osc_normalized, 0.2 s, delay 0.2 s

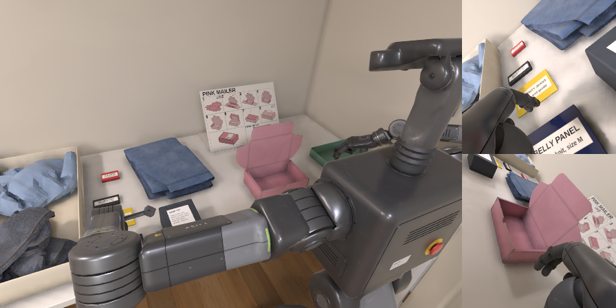R 362 -307 155, 12 13 -98, 66 73 18, 60, tips 15 9 124, 24 85 125, 7 84 125, -10 40 66, -21 39 60. L 387 551 65, 0 0 -100, -100 -2 0, 96, tips 15 12 123, 24 -105 125, 6 -106 126, -10 -41 66, -21 -39 60. Base. Camera -253 503 791, 74 -36 -57, -41 -91 5

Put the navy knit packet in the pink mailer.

[0.002, 0.003, 0.000, 0.000, 0.000, 0.000, -0.26, 0.000, 0.000, 0.000, 0.000, 0.000, 0.000, 0.000, 0.000, 0.000, 0.000, 0.000, 0.000, 0.000, 0.000, 0.000, 0.005, 0.003, -0.061, 0.000, 0.000, 0.000, -1.00, 0.000, 0.000, 0.000, 0.000, 0.000, 0.000, 0.000, 0.000, 0.000, 0.000, 0.000, 0.000, 0.000, 0.000, 0.000, 0.000, 0.000, 0.000]
